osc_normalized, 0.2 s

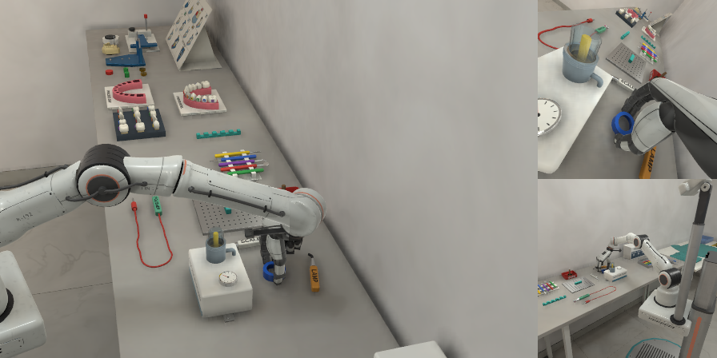R 732 -185 24, 0 0 -100, 35 94 0, 54, tips 22 28 177, 34 102 178, 9 103 178, -14 57 94, -30 55 85. Base. Camera 40 -1182 1028, 47 71 -52, 84 -54 3

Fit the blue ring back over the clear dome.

[-0.003, -0.003, -0.004, 0.000, 0.000, 0.000, 0.26, -0.006, -0.007, 0.000, 0.000, 0.006, 0.000, 0.006, 0.013, 0.000, 0.000, 0.000, 0.000, 0.000, 0.000, 0.000, 0.000, 0.000, 0.000]
